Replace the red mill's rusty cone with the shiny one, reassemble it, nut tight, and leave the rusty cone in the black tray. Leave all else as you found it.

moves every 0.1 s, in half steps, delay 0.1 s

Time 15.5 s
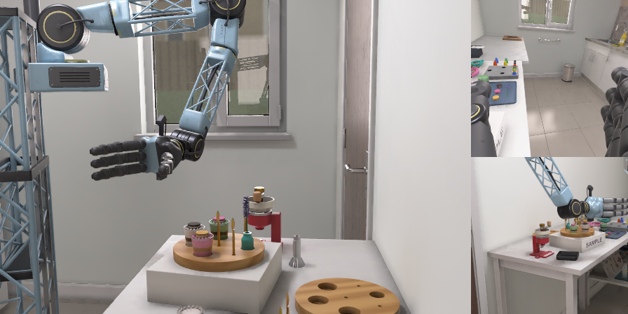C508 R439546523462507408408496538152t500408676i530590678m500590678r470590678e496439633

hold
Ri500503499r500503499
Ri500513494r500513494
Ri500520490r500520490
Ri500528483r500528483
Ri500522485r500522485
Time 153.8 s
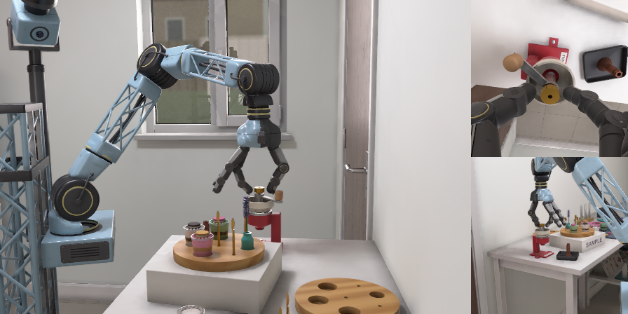C508 R515565554500600500400500502036t500469675i530613667m500529677r470616664e441482642

R500500500499408497500r500505496
R499498502501402498500i500505496r500505496
R500498500500402500500r500504496
R501500503498404499500r500503497
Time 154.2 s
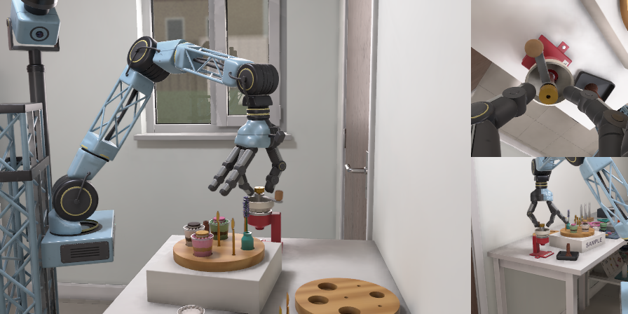C508 R515565554500600500417500445036t500469675i530621661m500529678r470622660e434477635

R499500502499404497500
R498500499501404498500
R498498499500406500500
R502500501498408499500
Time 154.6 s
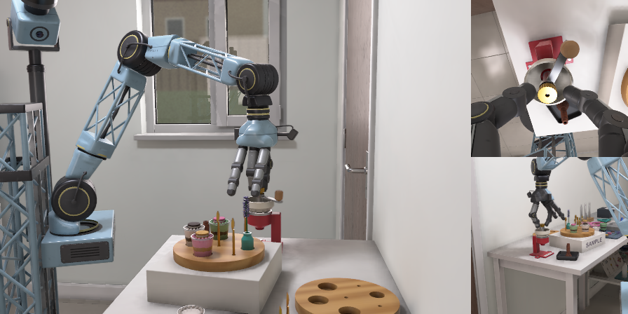C508 R515565554500600500471501404036t500469675i530625657m500529678r470624657e429473628

R499498502499408497500e486492481
R498500499501408498500
R500500500500408500500
R500500500498408499500
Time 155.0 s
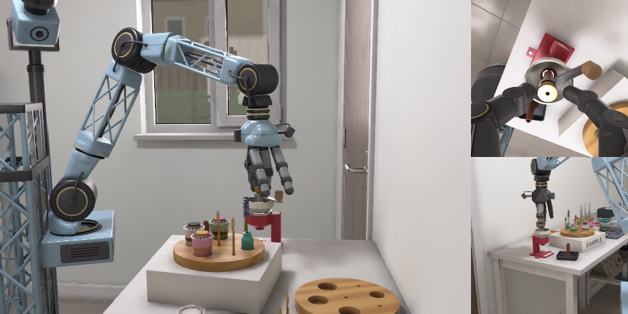C508 R515565554500600501536501407036t500469675i530625656m500529678r470624657e426472623

R500500500498408499500
R500500500500408500500
R500500500500408500500
R500500500501408498500
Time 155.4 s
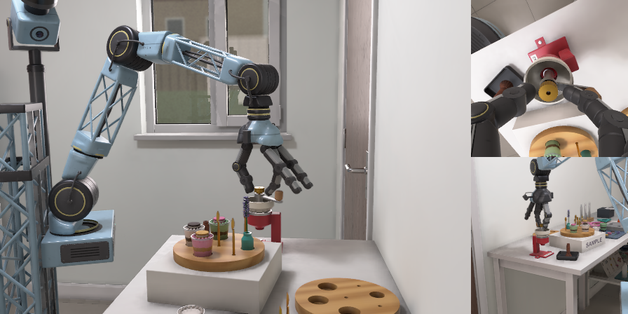C508 R515565554500600500586500449036t500469675i530625656m500529678r470624657e423470619

R500500500501408498500
R500500500500408500500
R500500500498410499500
R500500500499412497500
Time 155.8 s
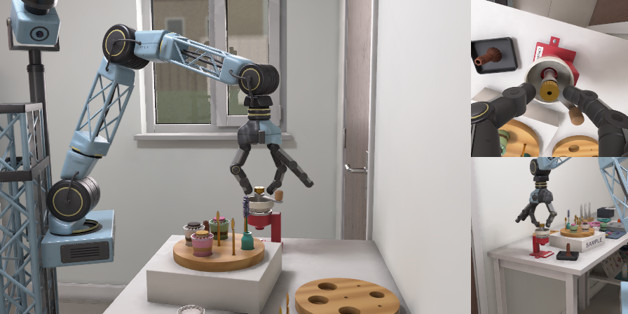C508 R515565554499600500599501513036t500469675i530625656m500529678r470624657e421470615

R498500499501412498500
R500498500500410500500
R500498500498410499500
R499500502498412499500e495498494
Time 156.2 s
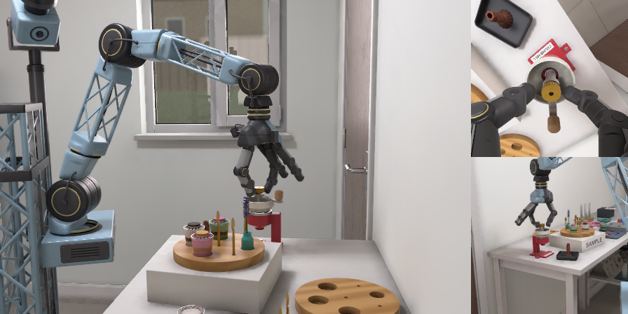C508 R515565554499600500572500570036t500469675i530625656m500529678r470624657e419469612

R497500501500412500500
R502500501500412500500
R501500498501412498500
R500500500501412498500
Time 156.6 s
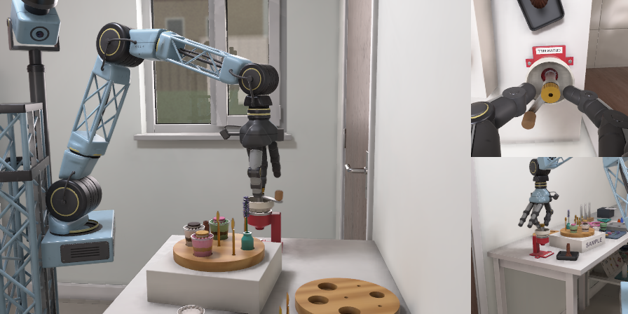C508 R515565554499600500516500599036t500469675i530625656m500529678r470624657e418469610

R500500500498412499500
R500500500498412499500m500499500
R500500500500422500500t500504501m500495500
R500500500500436500500t500507501m500492500
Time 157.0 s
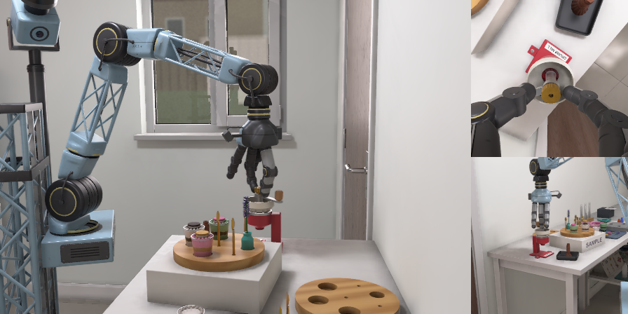C508 R515565554500600499455501589036t500469675i530625656m500529678r470624657e416468608

R500500500500460500500t500510500
Rt500505500m500499500
Rt500506500
Rt500508497i500497502m500485495r500498502
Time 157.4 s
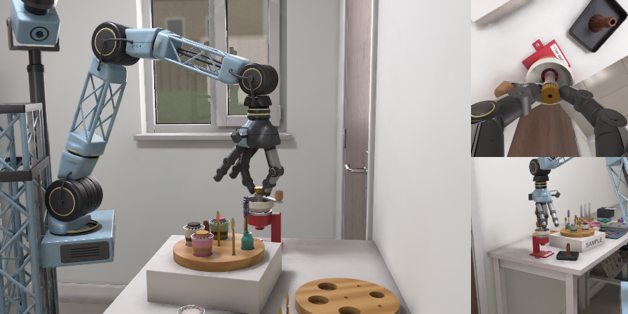C508 R515565554500600499429500571023t500476676i530625656m500523679r470624657e416468607

Rt500518492i500493506m500468486r500493506
Rt500528486i500493506m500455475
Ri500492506r500492506
Rt500528487i500492506m500456476r500492506
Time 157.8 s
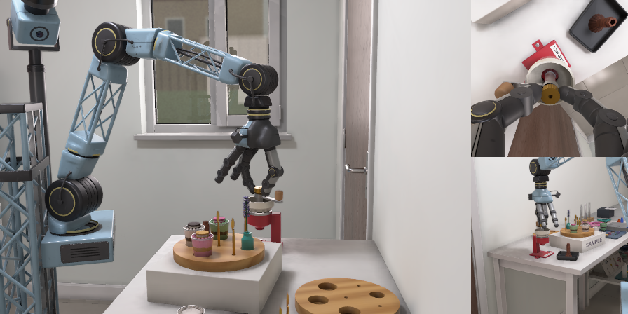C508 R515565554499600500430500571019t500479675i530620661m500521678r470619661e416468607

R500498500500508500500i500492506r500492506
R500498500500524500500i500492505r500492505
R502498501500546500500i500492505r500492505
R502498501500568500500i500492505r500492505
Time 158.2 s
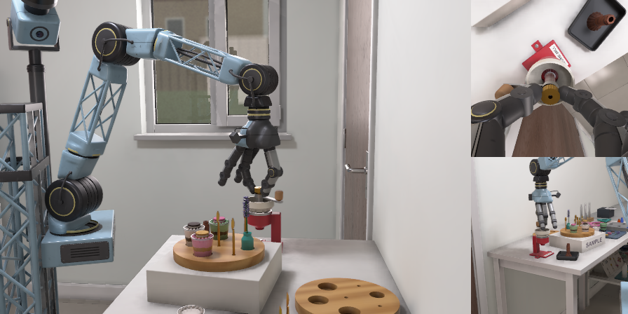C508 R515565554499600500438500579018t500479675i530609669m500521678r470609669e416468607

R502498501500582500500i500492505r500492505
R502498501500588500500i500492504r500492504
R503498499500588500500e509502518
R503498499499588502500i500496502
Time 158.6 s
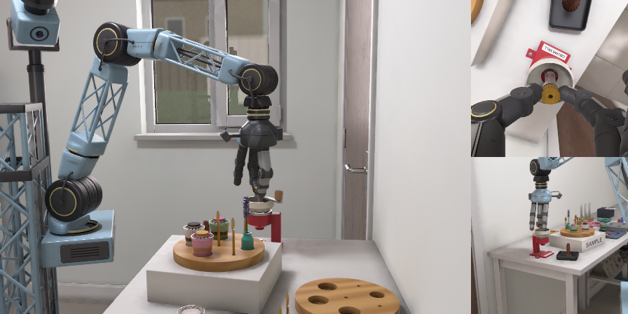C508 R515565554500600500483500599018t500479675i530601674m500521678r470601674e417468609

R503498499499588502500t500527487i500496502r500496501
R504498498500590500500
R504498498500592500500
R502500497499594502500
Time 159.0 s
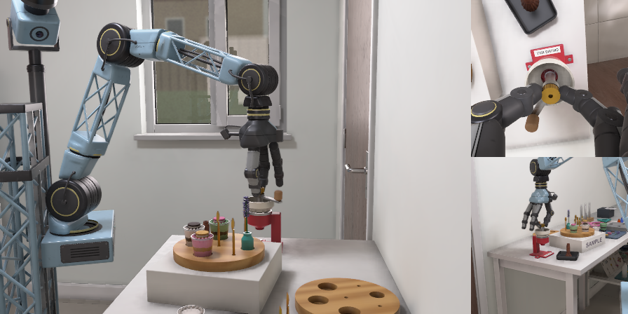C508 R514565554499600500544500590018t500479675i530595676m500521678r470595676e419469612

R502500497499594502500
R502498497500594500500
R503498495500592500500
R503500495499592502500
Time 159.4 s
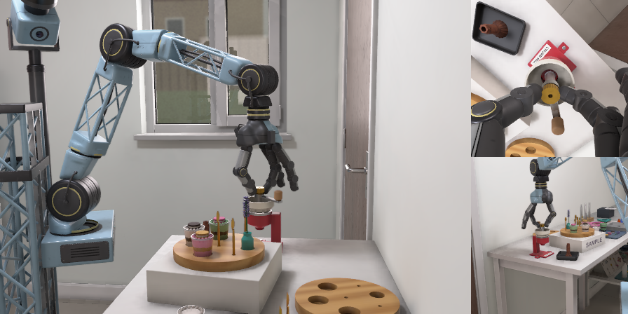C508 R514565554500600501593500536018t500479675i530595676m500521678r470594676e420469615

R503500495499594502500
R502498494500594500500m500458477
R502500494500592500500e514506519
R500500493499592502500
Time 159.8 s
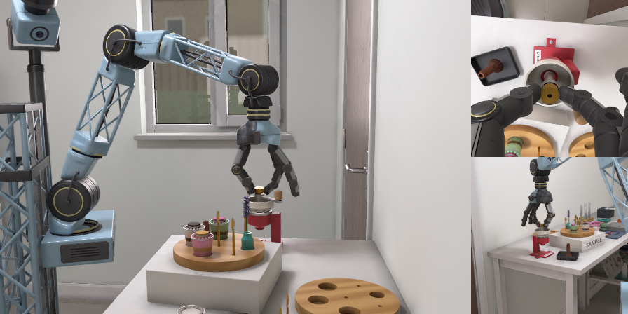C508 R515565555500600501598500479018t500478675i530595676m500520677r470594676e421470617

R501500496501594503500
R499500494502594501500
R499500494500594500500
R499500494499592502500
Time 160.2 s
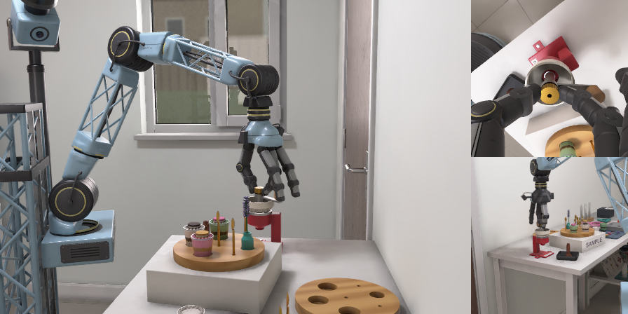C508 R515565554500600501558501418018t500478675i530595677m500520677r470594676e424471622

R499500494499592502500e519510525
R499500494501594503500
R495500494502596501500
R493500495502596501500m500460478
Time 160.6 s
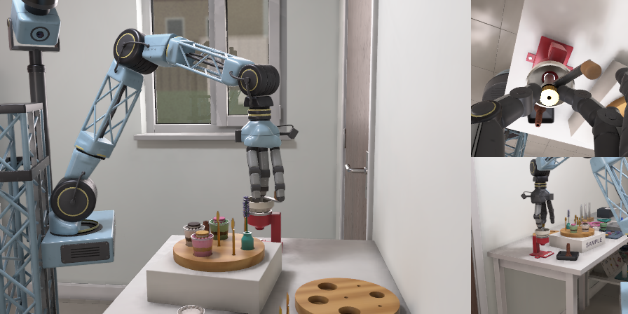C508 R515566554500600500496500400018t500478676i530595677m500519677r470594676e428473627

R496500495499576502500
R492500497501552503500
R490500500502536501500m500462480
R496498502500488500500t500527487m500461479
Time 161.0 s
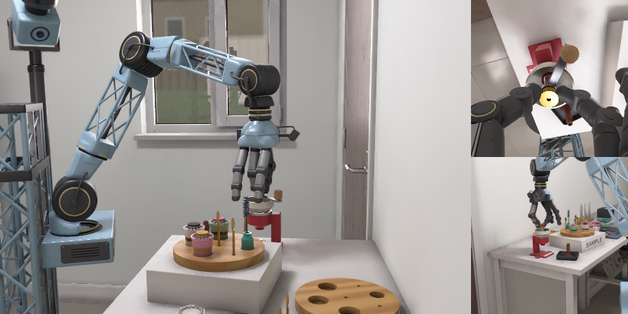C508 R516566554501600500453500412016t500478675i530595677m500518677r470594676e431474630

hold
hold
hold
hold
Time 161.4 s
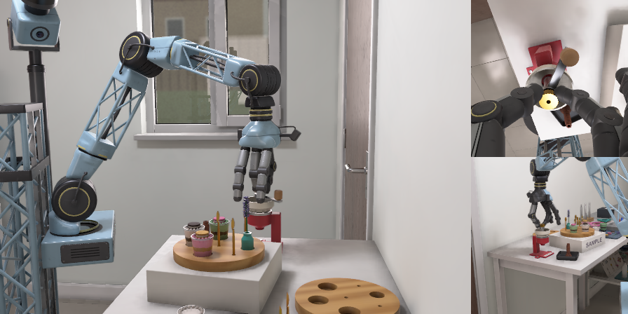C508 R517566553501600499458500409013t500480675i530595677m500517677r470594676e430474629

R491498503502508501500t500524489m500465481
R491498503502516501500t500522490m500467483
R491498503502520501500m500468483
R491498506502520501500t500521491m500469484
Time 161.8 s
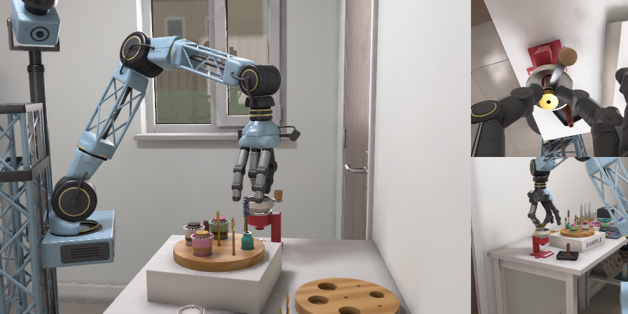C508 R517566553502600499453500412013t500480675i530595677m500516677r470594676e431475629

R491498506502522501500
R491498506502522501500t500520491m500470485
R491498506502522501500
R492498509502522501500
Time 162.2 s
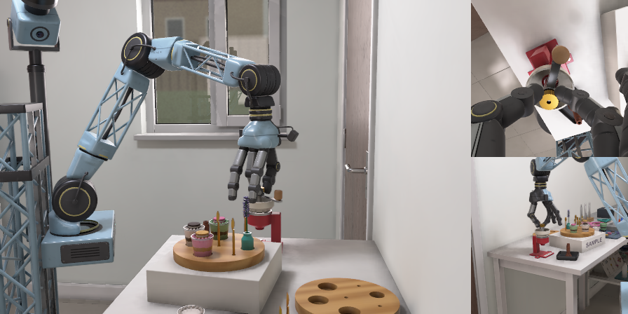C508 R517565553502600499440501420013t500480675i530595677m500516677r470594676e432475631

R492498509502522501500t500519492m500471486
R492498509502520501500
R490498510502516501500
R490498510502512501500t500517493m500474487
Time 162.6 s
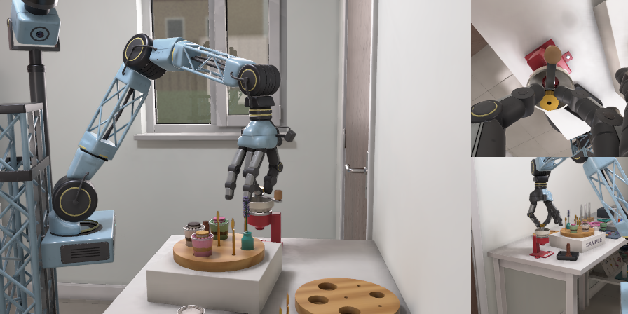C508 R517565552502600499429501430011t500481674i530595677m500516677r470594676e433476632

R491498513503508502500t500515493m500476488
R491498513503506502500t500514494m500478489
R491498513502506501500t500512495m500479491
R491498513502508501500m500480491
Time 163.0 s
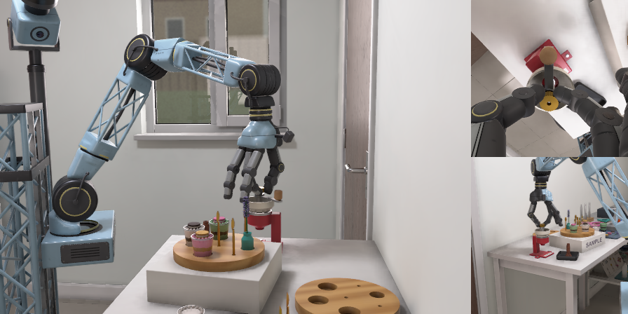C508 R517566552502600500424501435010t500482674i530595677m500515676r470594676e433476632

R491498513502514501500t500511495m500481491
R493498514502518501500m500481491
R493498514502516501500t500511496m500482492
R493500514503510502500t500510496
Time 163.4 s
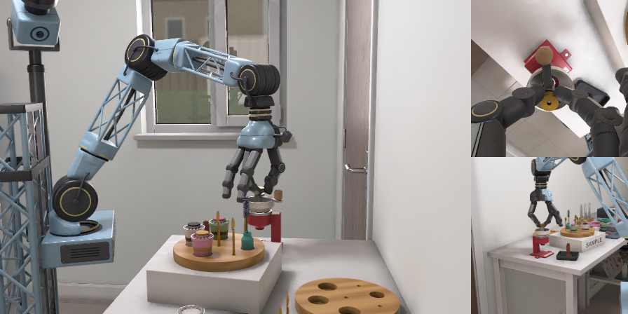C508 R517565552502600499419501442011t500482674i530595677m500516677r470594676e434476633

R493500514502508501500t500511495m500480491
R495500514502508501500
R495500514502508501500t500512495m500479491
R497500512502508501500t500513495m500477490
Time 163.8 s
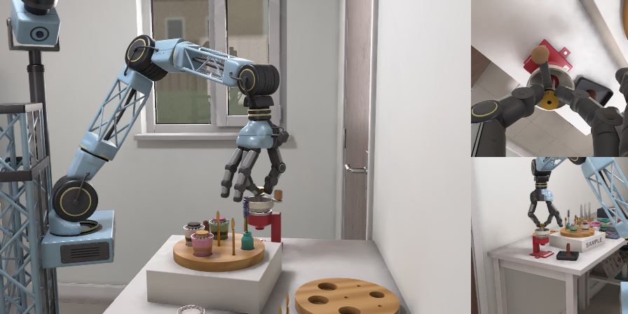C508 R516565552502600499415501448012t500481675i530595677m500517677r470594676e434477634

R495500514502512501500t500514494m500476489
R495500514502516501500
hold
hold
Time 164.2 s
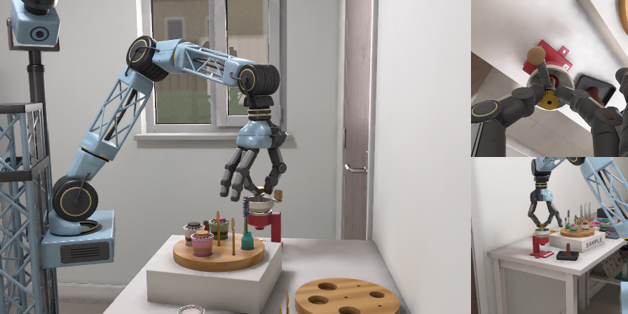C508 R516565552502600499411501455012t500481675i530595677m500517677r470594676e435477635

hold
R498498513502504501500t500507497m500488495
R498498513502508501500t500499500m500499500e503504509
Rm500501500e503502509
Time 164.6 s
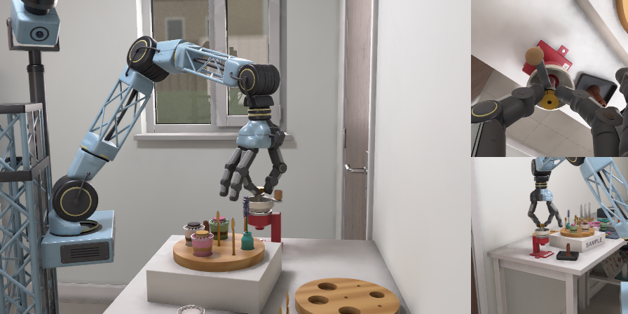C508 R516565552501600499409501458013t500481675i530595677m500518677r470594676e435477635

Rt500499500
Rm500497499
R498500506503494499500t500499500i500502499m500497499r500502499
R498500506502464501500t500495500i500505497m500500499r500506498
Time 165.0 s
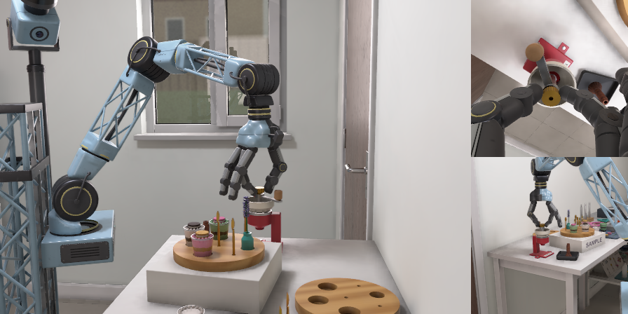C508 R516565554501600499409501459021t500479675i530595676m500524679r470594676e435477636

R498500503500434500500t500489500i500517491m500504498r500517491
R496500502500416500500t500488501i500517490m500505499r500520489
R494500501500412500500t500494500i500516490m500505499r500519488
R497500501500412500500t500498501i500514489m500503501r500514490
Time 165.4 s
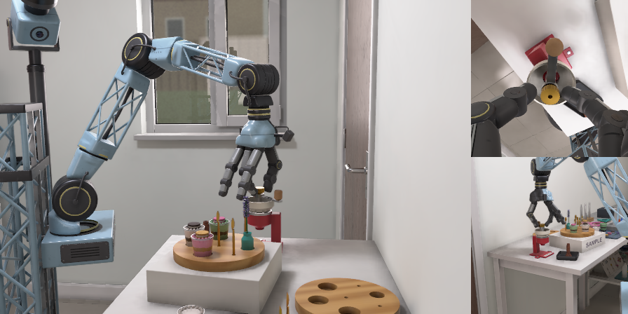C508 R515565554501600500443501418036t500468676i530612667m500528677r470615665e431474630

R498500503500414500500i500512491m500501501r500509493
R498500503498414499500r500505495
R496500502498414499500i500504497
R496500502500414500500r500502498
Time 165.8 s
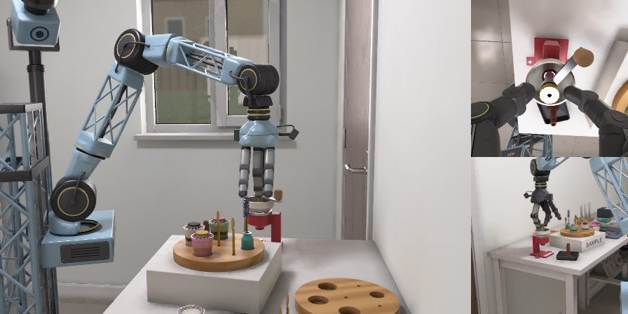C508 R515565554500600500493500400037t500469676i530624658m500529678r470622660e427472626

R497500501500420500500r500505496e490496486
R499500502500448500500r500505496
hold
R500500500500498500500
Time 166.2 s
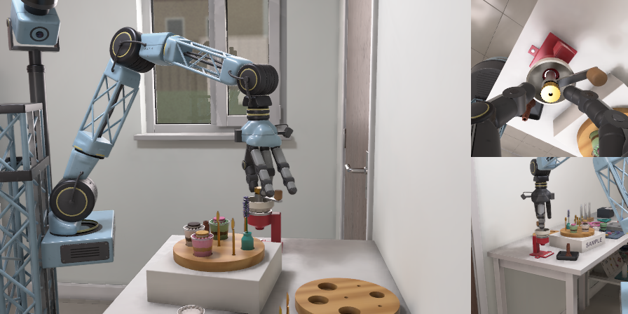C508 R514565555500600500539500408037t500469676i530625657m500529678r470624657e425471623

Rr500501499
Rt500503500m500498500
R501502498t500506500m500495500
R502502497t500509500m500491500
Rt500506500m500490500
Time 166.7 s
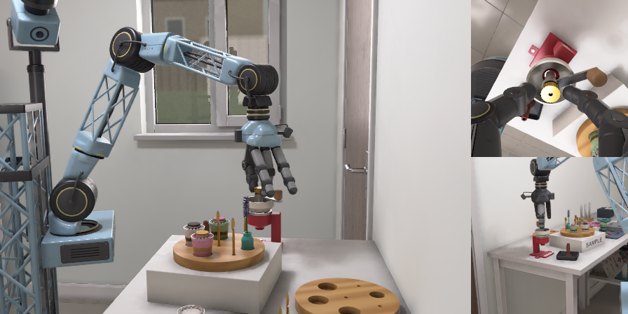C508 R515565554500600500538500408031t500472676i530625657m500526678r470623658e425471623

Rt500506500m500495500
Rt500502499m500499499
Rt500512495i500498502m500483493r500499500
Rt500522490i500495505m500467484r500496504
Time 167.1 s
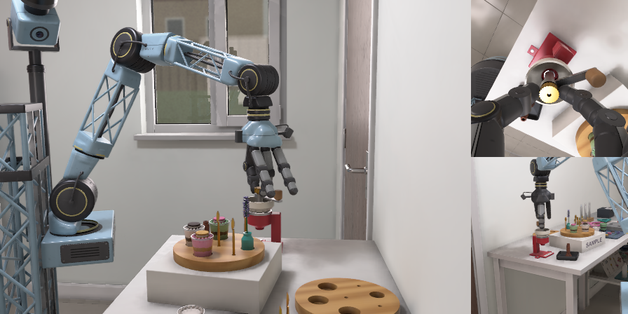C508 R515565554500600500538500408023t500476677i530625657m500522679r470623658e425471623

Rt500529486i500491507m500457476r500493506
Rt500529486i500491507r500492506
R500498500500504500500i500492506m500458476r500492506
R500498500500514500500i500492505r500493505
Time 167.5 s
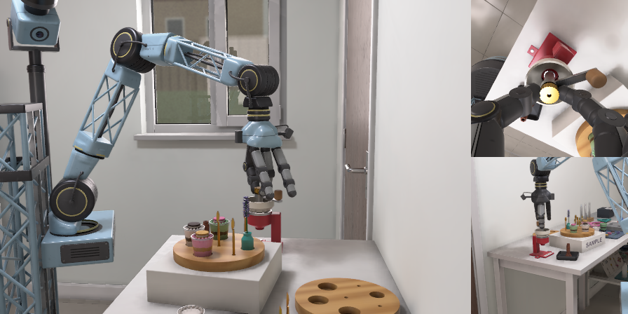C508 R515566554500600500538500408019t500478675i530615665m500520677r470614666e425471623

R500498500500520500500i500492505r500493505
R500498500500522500500i500492505
R500498500500524500500i500492505
R503498499502524501500i500492505r500500499
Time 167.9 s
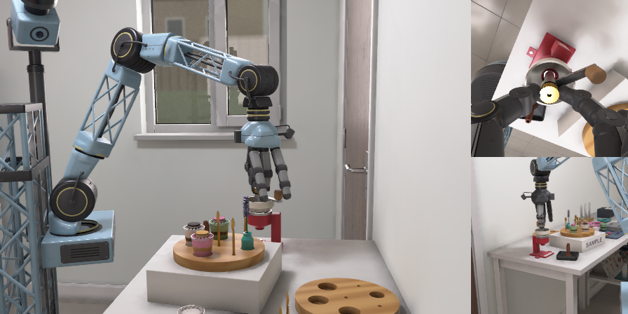C508 R515566554500600500528500404019t500478675i530607670m500520677r470608670e425472624

R504498501502522501500
R504498501500522500500i500496502r500501499
R503498499500524500500m500459477r500494503
R503498499500524500500r500492505
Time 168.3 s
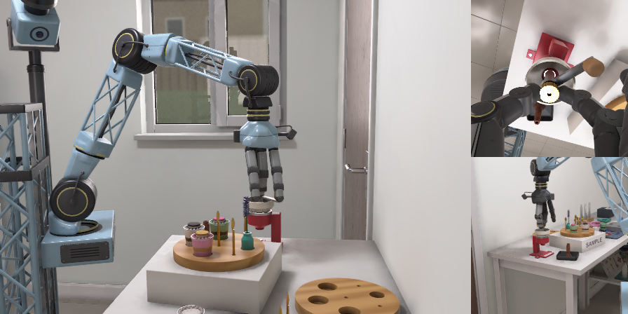C508 R514566554499600500513500401018t500478675i530599675m500519677r470607670e426472625

R503498499500524500500i500498500r500493504
R500498500500522500500r500495502
R500498500500522500500i500497501r500498501
R500498500500522500500r500498501
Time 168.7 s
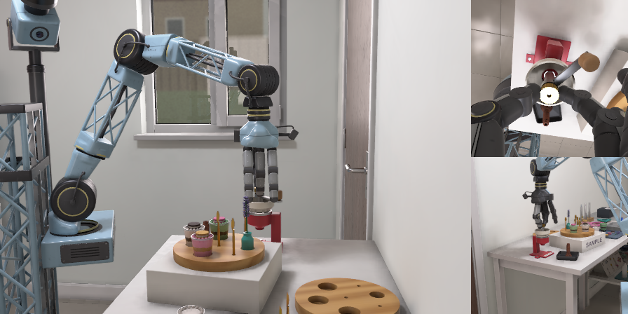C508 R515566554500600500497500400018t500478675i530596675m500519677r470599675e427473626

R500498500500524500500r500497501
R500498500502524501500m500458477r500498501
R498498499502520501500
R498500499500516500500r500499500
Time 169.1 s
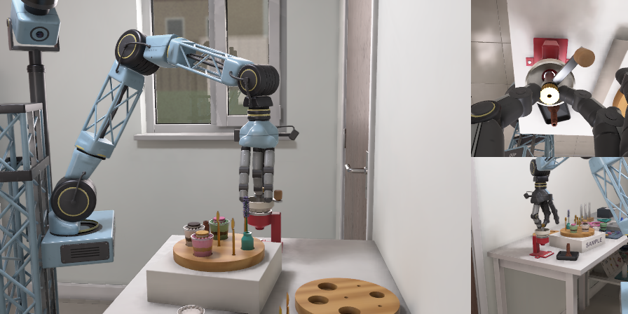C508 R515566554500600500482500402019t500478675i530595676m500520677r470596676e428473627

R496498499500512500500
R494498501500508500500
R494500501502508501500
R494498501502508501500
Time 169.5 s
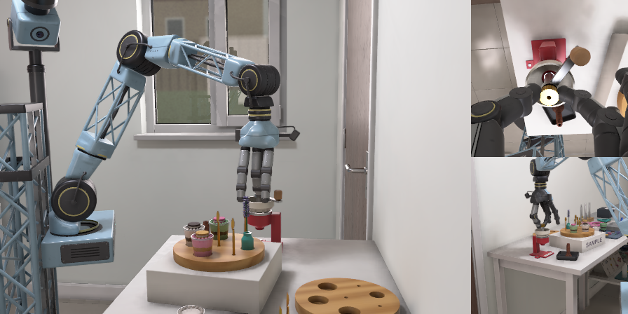C508 R516566554500600500473500404018t500478675i530594676m500519677r470595676e429473628

R494498501502512501500
R494498501500516500500
R494500501500520500500
R493498503502522501500
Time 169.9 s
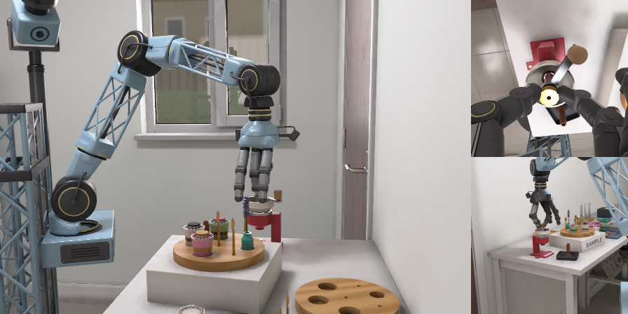C508 R516566554500600500466500406018t500478675i530594676m500519677r470595676e429474628

R493498503502520501500
R493500503502516501500
R493500503502512501500
R494500501502508501500
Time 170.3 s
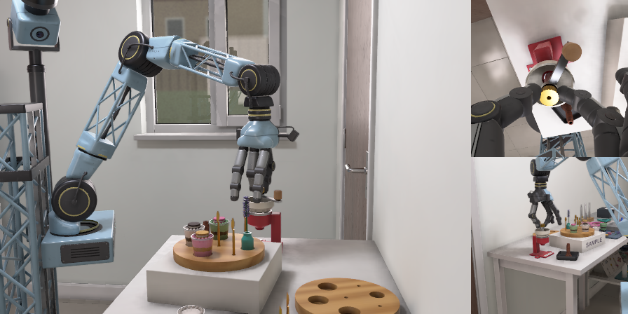C508 R515566554500600500454500411018t500478675i530594676m500519677r470595676e430474629

R496498502500508500500
R496498502500508500500
R496500502500512500500
R497500501502516501500
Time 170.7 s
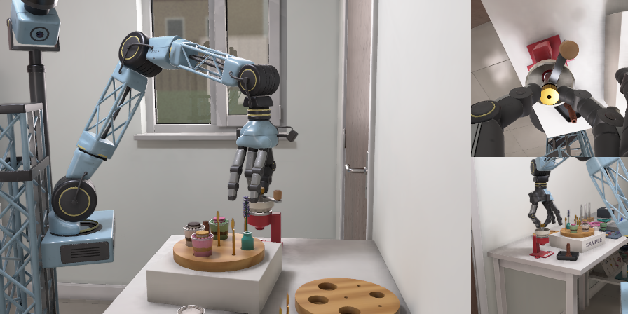C508 R515566554500600500449500414018t500478675i530594676m500519677r470595676e430474630

R496500502502520501500
R497500501502522501500
R497498501500520500500
R497500501500516500500
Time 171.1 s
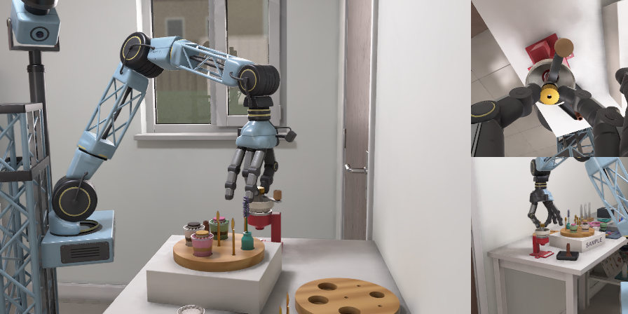C508 R515566554500600500439500421018t500478675i530594676m500520677r470595676e431475630

R496500502500510500500
R496500502502508501500e504504508
R495500504502508501500
R495500504502508501500
